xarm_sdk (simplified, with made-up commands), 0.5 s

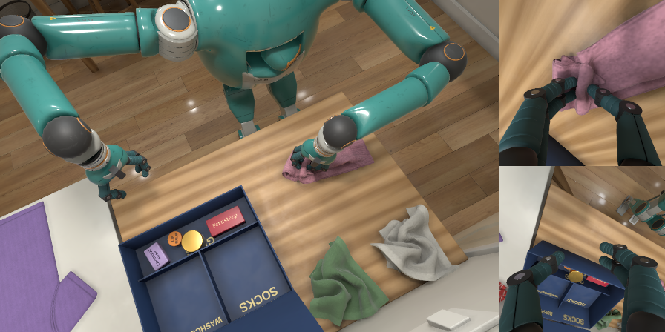R 370 -461 189, -1 1 -100, -58 82 1, 52, tips 0 -35 145, 12 34 147, -12 34 147. L 427 -21 26, -16 -20 -97, 65 72 -26, 14, tips 0 17 146, 12 -14 147, -12 -14 147. Base. Camera 719 -216 852, -39 5 -92, 34 94 -9
right.set_servo_cartesian([369.8, -460.5, 189.5, 179.5, 0.0, -144.8])
right.set_gripper_position(352)
right.move_thumb(0.0, -35.2, 145.4)
right.move_index(11.5, 34.0, 146.5)
right.move_middle(-11.5, 34.2, 146.6)
left.set_servo_cartesian([427.4, -21.2, 25.5, -165.1, 0.9, 138.0])
left.set_gripper_position(94)
left.move_thumb(0.0, 16.7, 145.5)
left.move_index(11.5, -14.4, 146.8)
left.move_middle(-11.5, -14.1, 146.5)
base.move(0.0, 0.0, 0.0)

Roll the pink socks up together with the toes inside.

right.set_servo_cartesian([370.2, -460.5, 189.5, 179.5, 0.0, -144.8])
right.move_thumb(0.0, -34.9, 145.3)
right.move_index(11.5, 33.8, 146.5)
right.move_middle(-11.5, 34.4, 146.5)
left.set_servo_cartesian([422.7, -26.8, 25.8, -164.2, 0.8, 138.0])
left.set_gripper_position(0)
left.move_thumb(0.0, 7.9, 145.5)
left.move_index(11.5, -4.4, 146.7)
left.move_middle(-11.5, -5.0, 146.3)
